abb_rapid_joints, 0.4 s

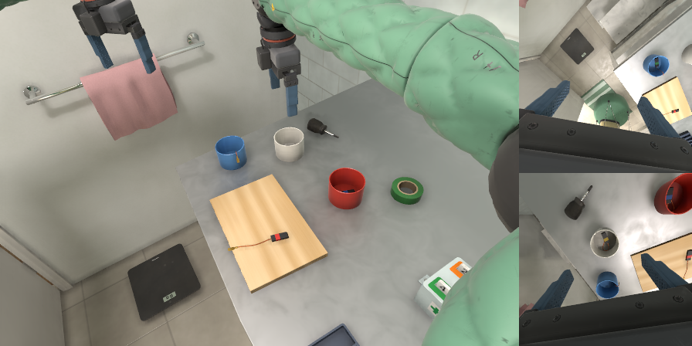R joints 106 20 -99 72 -75 91 -77, 929 -24 171, 0 0 -100, -79 -62 0, 110. L joints 116 46 -100 91 -72 98 -135, 825 284 270, 0 0 -100, 0 -100 0, 110. Torso joints 557. Camera 374 -254 542, 61 35 -71, 40 -91 -12
T_ROB_R: MoveAbsJ [105.7,19.9,-99.0,71.9,-75.2,90.7,-77.3], vmax, fine, tool0;
T_ROB_R: g_MoveTo 110.0;
T_ROB_L: MoveAbsJ [115.9,45.6,-100.1,90.8,-72.3,98.1,-135.2], vmax, fine, tool0;
T_ROB_L: g_MoveTo 110.0;
Set_torso [557.3];

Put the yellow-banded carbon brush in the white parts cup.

Stop;
